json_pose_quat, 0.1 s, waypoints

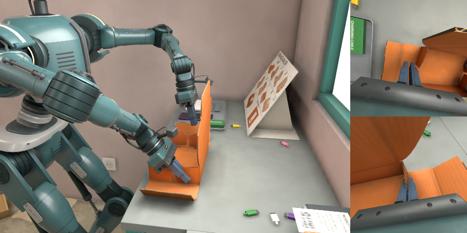R 495 -111 25, 70 2 -71, 3 -100 0, 2. L 469 163 85, 24 -10 -96, -2 -99 10, 5. Base. Camera 646 -848 519, -22 90 -37, 97 23 -1
{"right": {"position": [0.495, -0.111, 0.025], "rotation": [0.006, -0.926, -0.013, -0.378], "gripper": 0.002}, "left": {"position": [0.469, 0.163, 0.085], "rotation": [0.053, 0.991, -0.001, 0.123], "gripper": 0.005}, "base": [0.000, 0.000, 0.000]}

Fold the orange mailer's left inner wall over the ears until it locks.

{"right": {"position": [0.496, -0.110, 0.020], "rotation": [0.007, -0.924, -0.012, -0.382], "gripper": 0.000}, "left": {"position": [0.466, 0.208, 0.080], "rotation": [0.109, 0.993, 0.001, 0.053], "gripper": 0.000}}
